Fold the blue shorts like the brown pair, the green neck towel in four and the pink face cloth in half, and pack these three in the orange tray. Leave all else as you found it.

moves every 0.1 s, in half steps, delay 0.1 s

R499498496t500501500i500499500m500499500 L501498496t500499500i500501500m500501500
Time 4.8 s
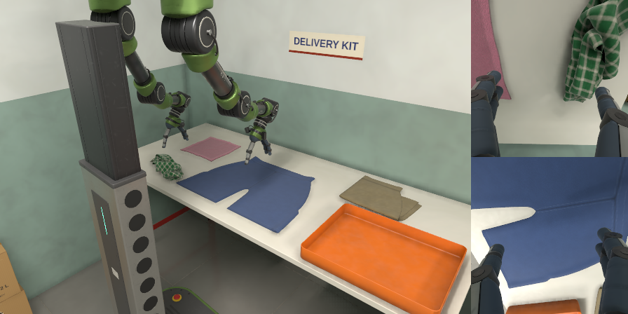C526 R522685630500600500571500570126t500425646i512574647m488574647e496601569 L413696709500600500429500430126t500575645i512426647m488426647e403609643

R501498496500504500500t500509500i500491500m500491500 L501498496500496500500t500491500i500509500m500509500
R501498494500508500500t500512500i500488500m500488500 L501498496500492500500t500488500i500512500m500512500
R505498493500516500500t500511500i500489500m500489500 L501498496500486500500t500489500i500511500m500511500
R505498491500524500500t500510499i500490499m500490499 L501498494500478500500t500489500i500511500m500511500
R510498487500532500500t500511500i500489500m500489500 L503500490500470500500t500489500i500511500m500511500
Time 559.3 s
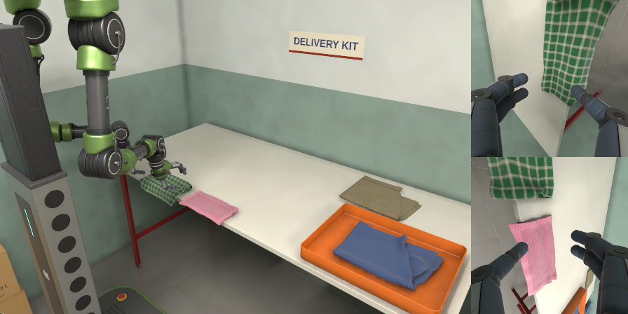C526 R430695599547571553546429553060t500461645i512538646m488538646e392623498 L387695637547571553453571447060t500539645i512462646m488462646e292623585

B494535500
B495531500
B496527500
B497522500
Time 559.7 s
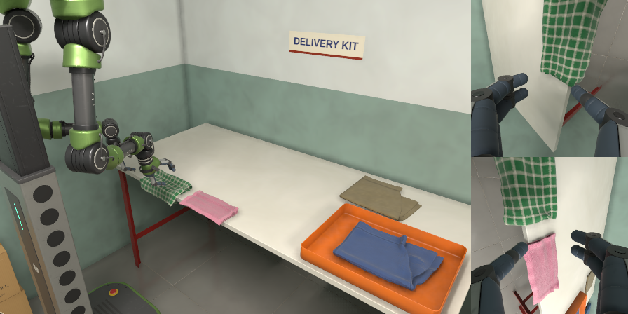C526 R417695607547571553546429553060t500461645i512538646m488538646e379623506 L374695645547571553453570447060t500539645i512462646m488462646e279623593

B497517500
B497512500
B499508500
hold
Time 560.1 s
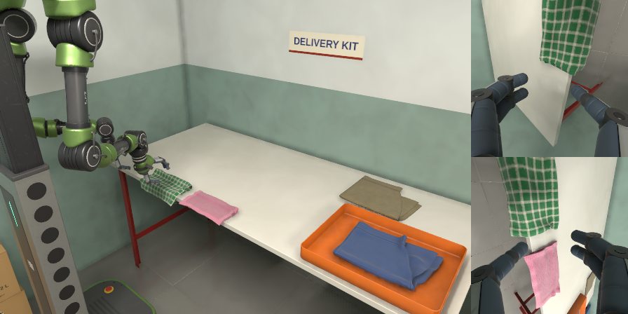C526 R411695612547571553546429553060t500461645i512538646m488538646e373623510 L368695649547571553453570447060t500539645i512462646m488462646e273623597

hold
hold
hold
hold
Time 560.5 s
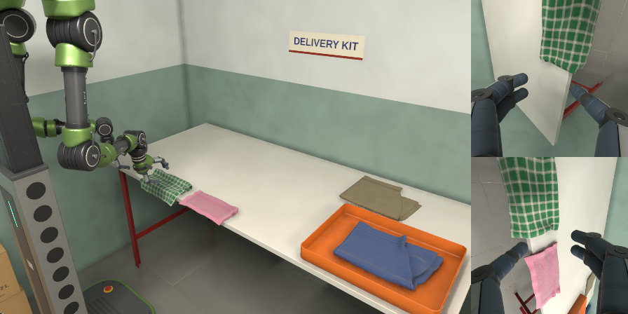C526 R411695612547571553547429553060t500461645i512538646m488538646e372623510 L367695650547571553453570447060t500539645i512462646m488462646e272623598

hold
R498506498502500498500 L498508498502500498500
R499516496504500497500 L499516496504500497500
R497530494507500495500 L499530494507500495500
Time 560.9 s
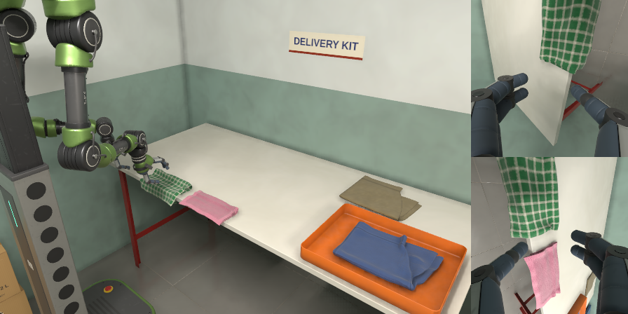C526 R411695612547570553546429553060t500461645i512538646m488538646e372623510 L367696650547571553453571447060t500539645i512462646m488462646e272623598

R497540492509500493500 L497540492509500491500
R496552487511500489500 L495552489511500489500
R496562487514500488500 L495560489512502487500
R496568485514500488500 L495566489514502488500
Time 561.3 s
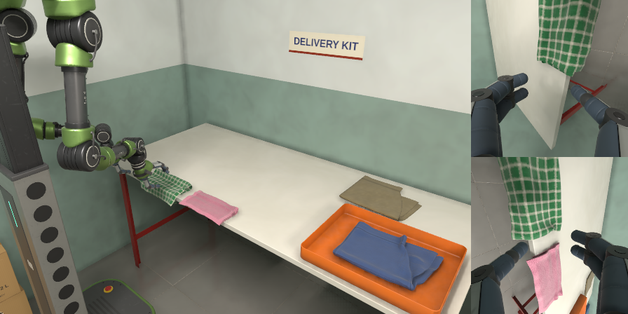C526 R410702611550566557544425549060t500461645i512538646m488538646e372622509 L367702649549566557456575450060t500539645i512462646m488462646e271623599

R496568487514502488500 L497568490514502488500
R496568487514502488500 L498568488516500486500
R496568487514500488500 L498568488514500486500
R496562487513500490500 L498562488512502487500
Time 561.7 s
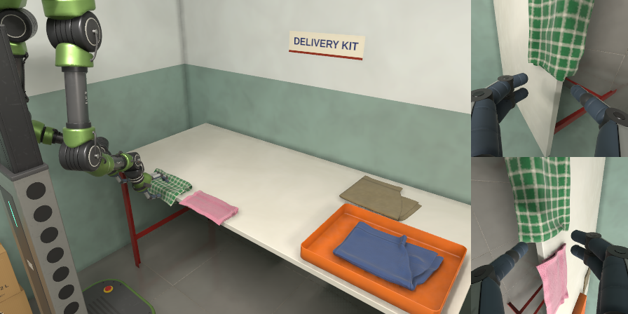C526 R410713609555557561538418543060t500461645i512538646m488538646e374623509 L367713647554557562462582457060t500539645i512462646m488462646e272623601

R495554489511500489500 L497554490509502489500
R495540491509500491500 L497542492509502493500
R497530492507500495500 L499530494507500495500
R499518496 L499516496504500497500
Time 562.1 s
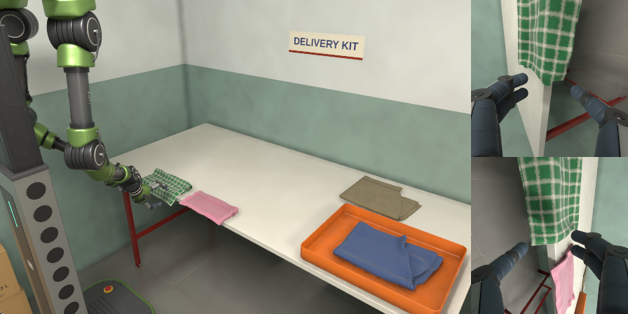C526 R409723607558549565532413536060t500461645i512538646m488538646e376624513 L367723646558549565467587464060t500539645i512462646m488462646e275624603

L498508498
hold
hold
hold
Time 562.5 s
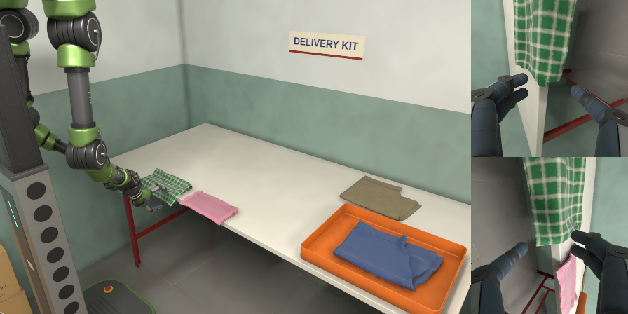C526 R409725607559547566532412535060t500461645i512538646m488538646e376624514 L366725645559547566469588465060t500539645i512462646m488462646e277624604

hold
hold
L500498500
hold
hold
L500498498
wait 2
R502502500t500496500i500504500m500505500 L502502500t500504500i500496500m500496500
R504504502t500489500i500511500m500511500 L506504503t500511500i500489500m500489500
R507508507 L511508505
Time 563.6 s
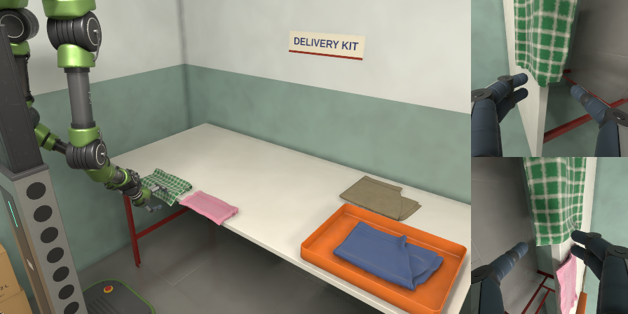C526 R409725607559547566532412535061t500460645i512539646m488538646e376624514 L367725645559547566469588465061t500540645i512462646m488462646e277624604

R509510511m500507500 L515510508
R512512518 L519512510
R516512520 L521514513
R517512522 L524514515
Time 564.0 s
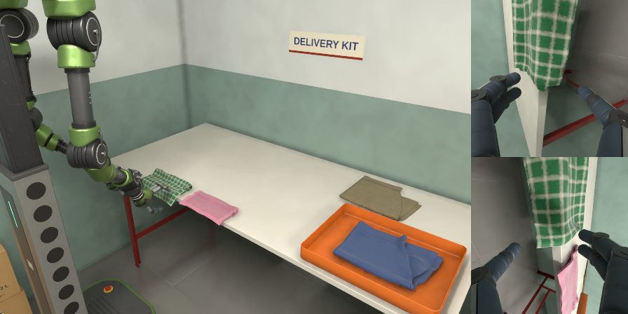C526 R411727608559547566532412535081t500450645i512548646m488548646e376624517 L369726646559547566469588465080t500549645i512452646m488452646e280625604

R520512521 L522512517
R519510525 L523508521
R521508523 L521508523
R521506525 L523506523
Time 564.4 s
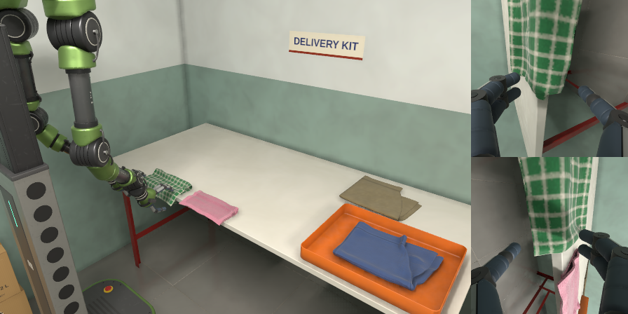C526 R414729612559547566532412535081t500450645i512549646m488548646e376625522 L373729649559547566469588465081t500550645i512452646m488452646e286626605

R521504523 L521504523
R521502525 L521502523
R521500523 L519500523
R520498521 L519500523
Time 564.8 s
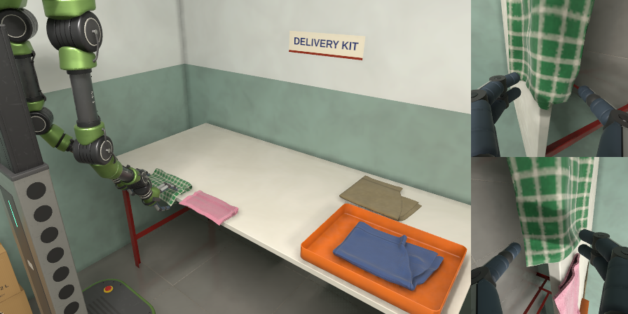C526 R418730617559547566532412535081t500450645i512549646m488548646e377626528 L377730654559547566469588465081t500550645i512452646m488452646e292626606

R516498518 L518498518
R512498514 L512498514
R509498511 L511496509
hold
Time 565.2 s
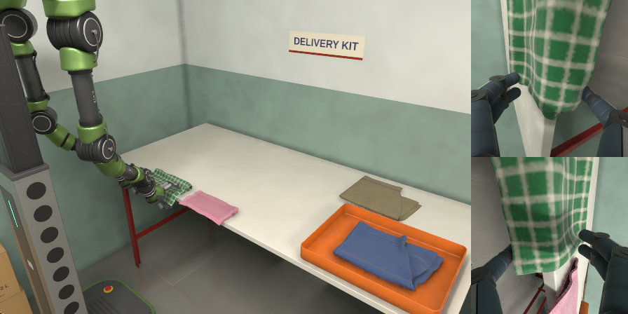C526 R421730620559547566532412535081t500450645i512549646m488548646e377626532 L380730657559547566469588465081t500550645i512452646m488452646e296626607

hold
hold
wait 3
L498504500
L498508500
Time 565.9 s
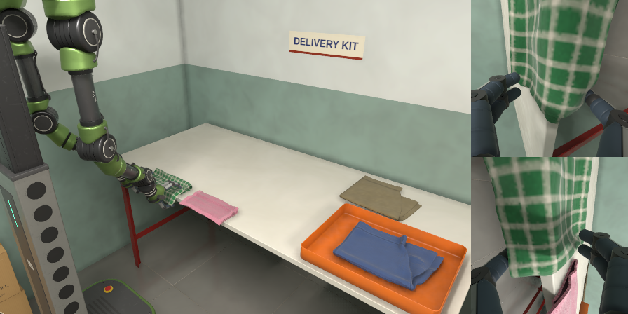C526 R422730621559547566532412535081t500450645i512549646m488548646e378626533 L381730658559547566469588465081t500550645i512452646m488452646e296626608

R498498498 L500510500
R496496498 L502508500
R497496496 L503504504
L505502505
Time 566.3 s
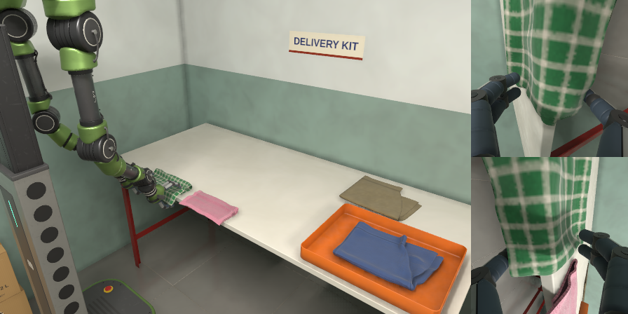C526 R422730621559547566532412535081t500450645i512549646m488548646e378626532 L381731658559547566469588465081t500550645i512452646m488452646e298626608

L503500504
hold
hold
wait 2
R498498498t500502500i500498500m500498500 L498494498t500498500i500502500m500502500
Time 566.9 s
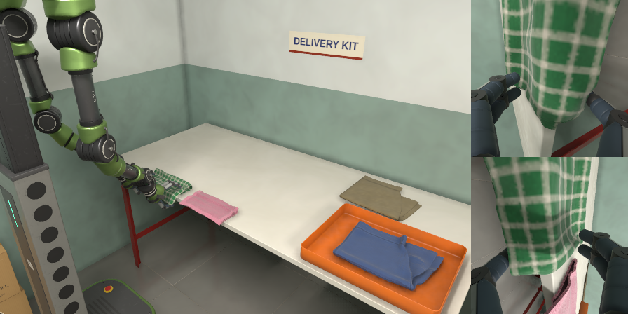C526 R421729621559547566532412535081t500450645i512549646m488548646e377626532 L382732659559547566469588465081t500550645i512452646m488452646e300626609

R498496498t500510500i500490500m500490500 L498492498t500489500i500511500m500510500
R498494498t500512500i500488500m500488500 L497488496t500487500i500512500m500512500
R496492498t500512500i500488500m500489500 L495488495t500497500i500502500m500502500
R496490498i500494500m500494500 L491484491t500492500i500506500m500506500
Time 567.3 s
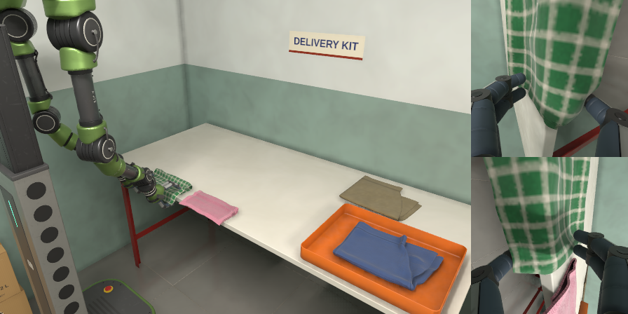C526 R421729621559547566532412535063t500459645i512540646m488539646e377626531 L382730659559547566469588465062t500540645i512461646m488460646e299626608

R495488495t500502500 L489484489t500497500i500503500m500503500
R493488491t500507499i500495499m500494499 L488484486t500496500i500505500m500505500
R490490487t500516497i500488498m500488498 L486486486t500494499i500505500m500505500
R488488486t500501500i500499500m500500501 L488484486t500484496i500512498m500512498
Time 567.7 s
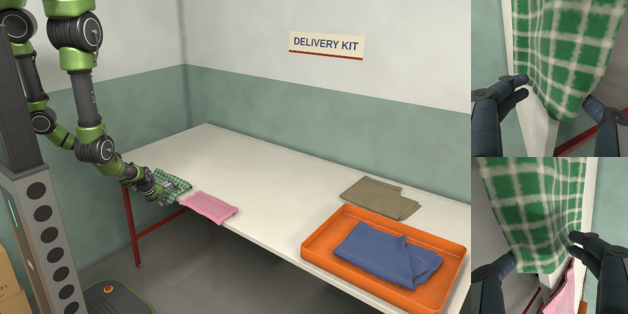C526 R421727620559548566532412535051t500465645i512533646m488533646e377626529 L380728657559547566469588465056t500536645i512464647m488464647e294626607

R487486488t500496501i500503501m500504501 L488484486t500496500i500503500m500503500
R489484489t500491501m500506501 L488484486t500505501i500498500m500498500
R490486487t500496501 L488482486i500495501m500495501
R489484489t500499500 L488482486
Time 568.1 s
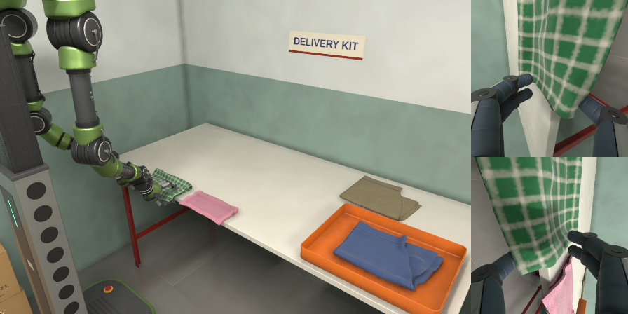C526 R419725618559547566532412535052t500464645i512534647m488534647e376626525 L378725655559547566469588465047t500532645i512468646m488468646e290626606

R489482491 L489480489
R491480491 L491480491
R493478491 L491480491
R495480493 L495480493
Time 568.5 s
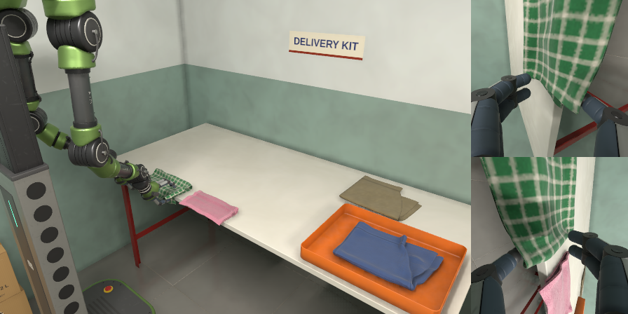C526 R417722616559547566532412535053t500464646i512534647m488535647e375625521 L376722653559547566469588465052t500535645i512466647m488466647e285626604

R495482495 L497482496
R496486498 L498486498
R498488500 L498490498
hold
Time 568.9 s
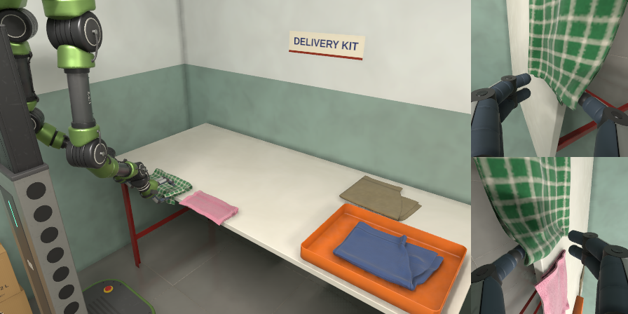C526 R417719615559547566532412535053t500464646i512534647m488535647e375625519 L376720652559547566469588465052t500536645i512466647m488466647e283625604

hold
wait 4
R502500500 L500498500
R504498502 L502498502
R505498505
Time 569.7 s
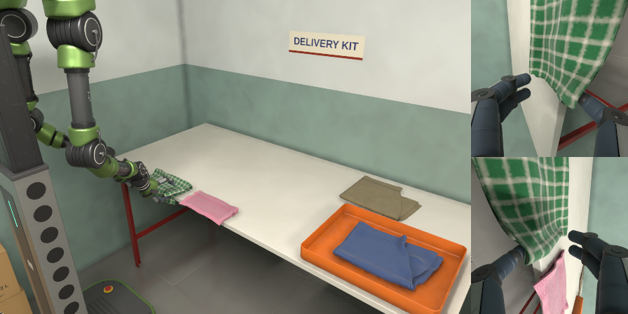C526 R417719616559547566532412535053t500464646i512534647m488535647e374625518 L376719652559547566469588465052t500536645i512466647m488466647e282625604

R505498507 L503498504
R505498507
R505498507 L503498504
hold
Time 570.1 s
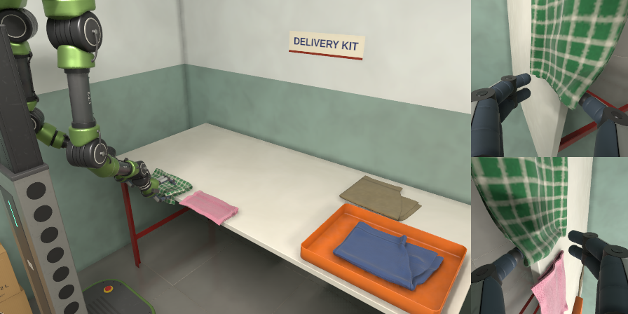C526 R418719617559547566532412535053t500464646i512534647m488535647e374625519 L377719653559547566469588465052t500536645i512466647m488466647e283625604

R502498502
hold
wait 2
R498502498t500504500i500496500m500496500 L498500498t500496500i500504500m500504500
R498504498t500505500i500495500m500495500 L497502496t500495500i500505500m500505500
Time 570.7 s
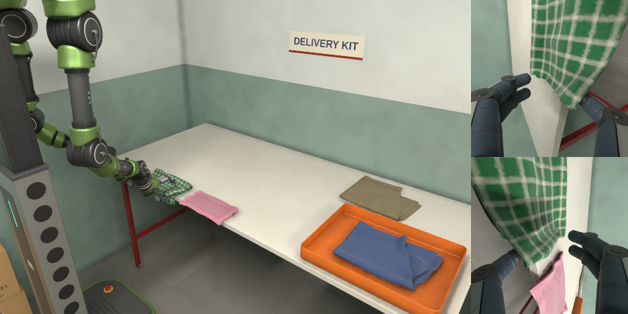C526 R418719617559547566532412535053t500464646i512534647m488535647e374625520 L377719653559547566469588465052t500536645i512466647m488466647e283625604

R497506496t500505500i500495500m500495500 L497506496t500495500i500505500m500505500
R496506498t500505500i500495500m500495500 L497506496t500495500i500505500m500505500
R497506496t500505500i500495500m500495500 L497506496t500495500i500505500m500505500
R497506496t500505500i500495500m500495500 L497506496t500495500i500505500m500505500
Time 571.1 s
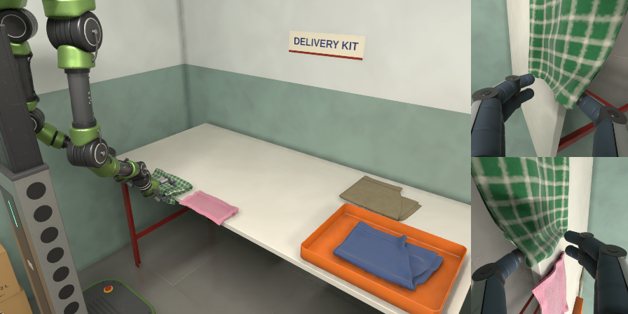C526 R418720617559547566532412535041t500470646i512528647m488529647e375625520 L376720653559547566469588465041t500530645i512472647m488472647e283625604

R497506496t500505500i500495500m500495500 L497508496t500495500i500505500m500505500
R497506496t500505500i500495500m500495500 L496506498t500495500i500505500m500505500
R496506498t500505500i500495500m500495500 L496506498t500495500i500505500m500505500
R497506496t500505500i500495500m500495500 L496506498t500495500i500505500m500505500
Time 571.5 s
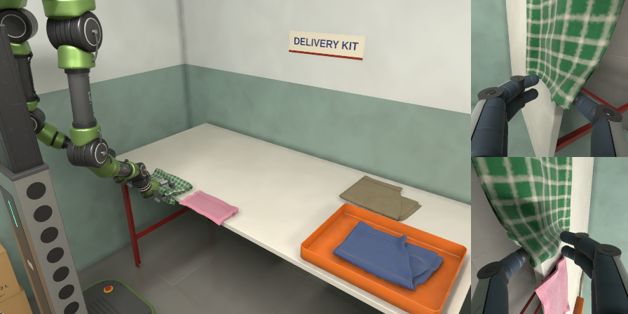C526 R418721616559547566532412535029t500476646i512522647m488523647e375625520 L376721652559547566469588465029t500524645i512478647m488478647e284625604

R497506496t500505500i500495500m500495500 L497506496t500495500i500505500m500505500
R497508496t500505500i500495500m500495500 L497506496t500495500i500505500m500505500
R497508496t500505500i500495500m500495500 L497506496t500495500i500505500m500505500
R496508498t500505500i500495500m500495500 L497508496t500495500i500505500m500505500
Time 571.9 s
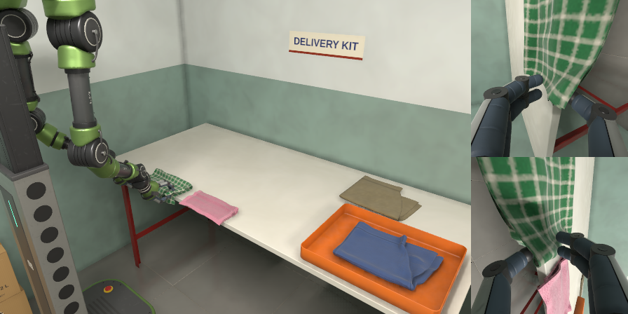C526 R417722616559547566532412535018t500482646i512517647m488517647e375625521 L375722652559547566469588465017t500518645i512483647m488483647e284625604

R496506498t500505500i500495500m500495500 L497506496t500495500i500505500m500505500
R496506498t500505500i500495500m500495500 L497506496t500495500i500505500m500505500
R497506496t500505500i500495500m500494500 L496506498t500495500i500505500m500505500
R497506496t500506500i500495500m500494500 L496506498t500495500i500505500m500505500
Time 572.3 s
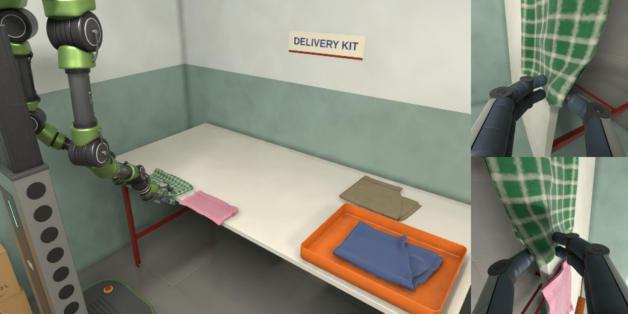C526 R417723615559547566532412535008t500487646i512511647m488513647e375625521 L375723651559547566469588465006t500512645i512489647m488489647e284625604

Rt500507499i500494499m500493499 L496504498t500495500i500505500m500505500
Rt500502499i500494499m500494498 Lt500495500i500506500m500506500
Ri500493499m500495498 Lt500494499i500506499m500507499
Lt500498499i500508499m500508499
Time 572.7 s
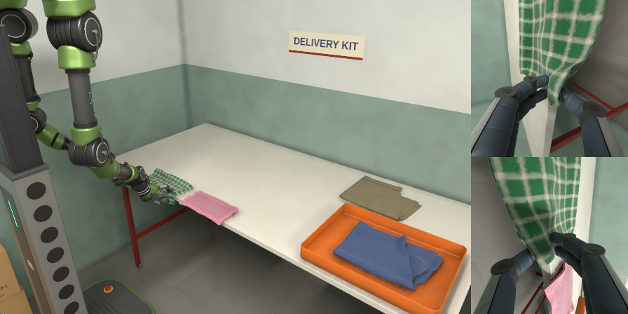C526 R416724615559547566532412535006t500487647i512508647m488513649e375625521 L375724651559547566469588465001t500510647i512492648m488491648e285626605

Ri500493499 Lt500492497i500507497m500507497
Rt500509497i500495498m500492497 Lt500481491i500515493m500515493
Rt500519491i500488493m500484493 Lt500471484i500521488m500522488
Rt500528485i500481489m500477489 Lt500469481i500524486m500524486
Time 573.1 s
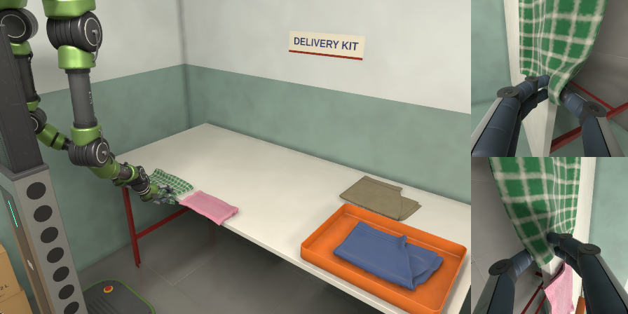C526 R416724615559547566532412535003t500488646i512504647m488511648e375625521 L375724651559547566469588465000t500510647i512493648m488493648e285626605

Rt500527484i500479488m500479489
hold
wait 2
R498496500 L500496500
R500492500498500500500 L500492500498500502500
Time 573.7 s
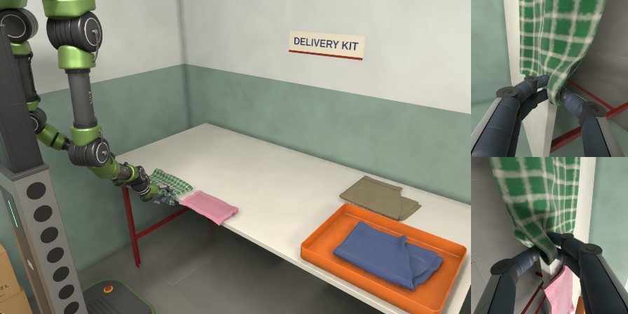C526 R416724615559547566532412535000t500491645i512506647m488506646e375625521 L375724651559547566469588465000t500509646i512493648m488494648e285626605

R502486500498500502500 L502486502496500503500
R504482502496500503500 L502482502496500503500
R506476503495500505500 L503476504496500503500
R505474505493500505500 L505474507495500505500
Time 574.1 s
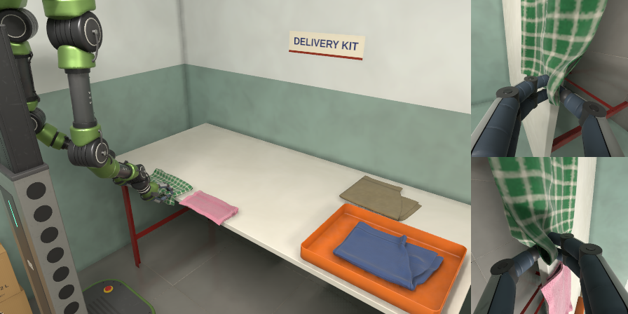C526 R417722615558549565532413536000t500491645i512506647m488506646e375625521 L375722652558549565468587464000t500509646i512493648m488494648e284625604

R507472507493500505500 L507472511493500507500
R509472509493500505500 L509472511493500507500
R511472511493500507500 L509472511493500507500
R511472511493500507500 L509472511493500505500
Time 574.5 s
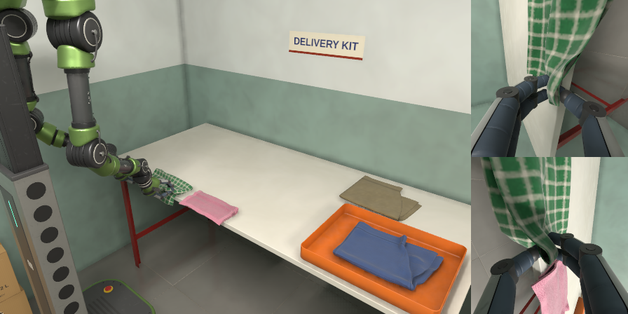C526 R418718617557553563535415540000t500491645i512506647m488506646e374625520 L376718653557553563464585460000t500509646i512493648m488494647e283625603

R511472511493500507500 L511472511493500505500m500523487
R511474511493500505500 L511474511493500505500
R511478511493500505500 L511476511493500505500
R509482511495500505500 L509480511495500505500
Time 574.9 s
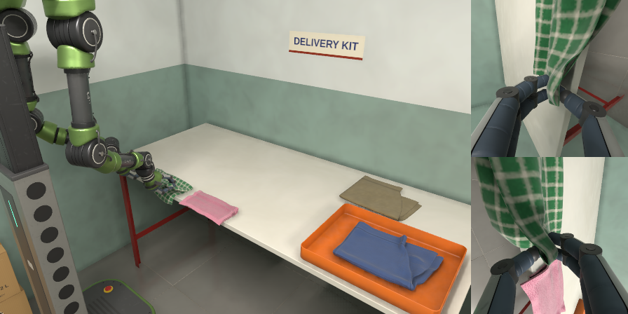C526 R420714618554558561539419543000t500491645i512506647m488506646e374625520 L378714655555558560461582457000t500509646i512493648m488494647e283625603

R507486509496500503500 L507484509496500503500
R505488505 L505488507498500504500
R504492502498500502500
R500496500
